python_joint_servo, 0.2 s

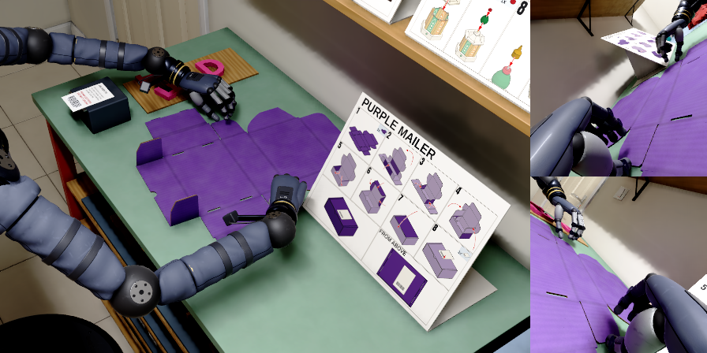R joints 38 32 -31 64 108 -48 -74, 664 -184 28, 33 46 -82, 46 68 57, 16, tips 11 23 125, 15 67 126, 6 43 74, -10 40 66, -21 39 59. L joints 50 41 -63 67 138 -32 -84, 662 166 28, 34 -46 -82, -48 67 -57, 27, tips 11 -24 125, 21 -66 126, 4 -66 125, -13 -67 121, -28 -69 109. Torso joints 682. Base. Camera 96 -1261 1182, 33 67 -67, 90 -44 -1
right.servo_j([0.655, 0.559, -0.540, 1.125, 1.886, -0.839, -1.295])
right.gripper.move(0.016)
right.move_thumb(0.011, 0.023, 0.125)
right.move_index(0.015, 0.067, 0.126)
right.move_middle(0.006, 0.043, 0.074)
right.move_ring(-0.010, 0.040, 0.066)
right.move_little(-0.021, 0.039, 0.059)
left.servo_j([0.869, 0.719, -1.093, 1.178, 2.405, -0.552, -1.458])
left.gripper.move(0.027)
left.move_thumb(0.011, -0.024, 0.125)
left.move_index(0.021, -0.066, 0.126)
left.move_middle(0.004, -0.066, 0.125)
left.move_ring(-0.013, -0.067, 0.121)
left.move_little(-0.028, -0.069, 0.109)
torso.move(0.682)
base.move(0.000, 0.000, 0.000)

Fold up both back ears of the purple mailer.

right.servo_j([0.657, 0.553, -0.543, 1.130, 1.884, -0.837, -1.284])
right.gripper.move(0.003)
right.move_thumb(0.018, 0.027, 0.125)
right.move_index(0.015, 0.066, 0.126)
right.move_middle(0.006, 0.044, 0.074)
left.servo_j([0.873, 0.715, -1.094, 1.184, 2.403, -0.551, -1.448])
left.gripper.move(0.015)
left.move_thumb(0.017, -0.028, 0.125)
left.move_ring(-0.013, -0.066, 0.122)
